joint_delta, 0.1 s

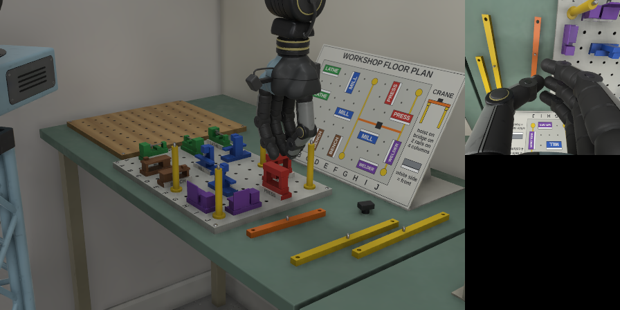R joints 88 39 25 116 -29 31 -93, 287 -531 143, 1 1 -100, 62 78 2, 0, tips 0 -8 176, 30 6 178, 0 12 179, -30 6 178. Torso joints 609. Camera -813 -743 539, 90 26 -35, 28 -96 0

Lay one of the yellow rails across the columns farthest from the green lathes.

R534509502484499509464508t500490500i500511500m500506499r500511500
